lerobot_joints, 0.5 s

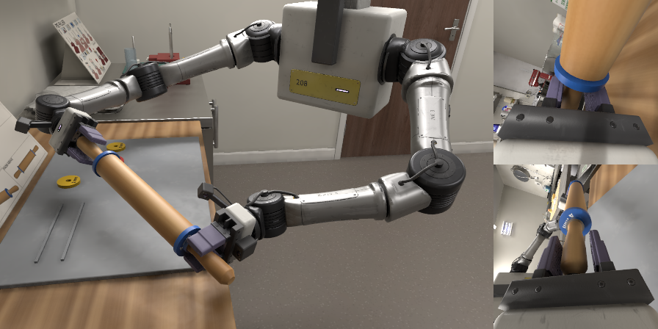R joints 64 42 -57 59 144 -70 153, 667 -270 157, 17 97 -19, 50 -25 -83, 40. L joints 64 23 -85 79 -33 -47 29, 732 71 89, 98 -19 2, -3 -25 -97, 31. Torso joints 315. Base. Camera 1122 406 517, -75 -47 -46, -55 84 3
{"right_j1.pos": 64.2, "right_j2.pos": 42.4, "right_j3.pos": -57.2, "right_j4.pos": 58.5, "right_j5.pos": 144.3, "right_j6.pos": -70.4, "right_j7.pos": 153.5, "right_grip.pos": 42, "left_j1.pos": 64.5, "left_j2.pos": 23.3, "left_j3.pos": -85.0, "left_j4.pos": 79.0, "left_j5.pos": -32.9, "left_j6.pos": -46.6, "left_j7.pos": 29.1, "left_grip.pos": 33, "t1.pos": 314.8, "forward.pos": 0.0, "left.pos": 0.0, "turn_left.pos": 0.0}

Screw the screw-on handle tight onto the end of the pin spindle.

{"right_j1.pos": 60.9, "right_j2.pos": 40.8, "right_j3.pos": -49.3, "right_j4.pos": 59.0, "right_j5.pos": 137.6, "right_j6.pos": -71.9, "right_j7.pos": 119.1, "right_grip.pos": 42, "left_j1.pos": 64.3, "left_j2.pos": 23.2, "left_j3.pos": -84.5, "left_j4.pos": 78.9, "left_j5.pos": -33.0, "left_j6.pos": -46.4, "left_j7.pos": 30.1, "left_grip.pos": 23, "t1.pos": 315.1, "forward.pos": 0.2, "left.pos": 0.1, "turn_left.pos": 0.0}
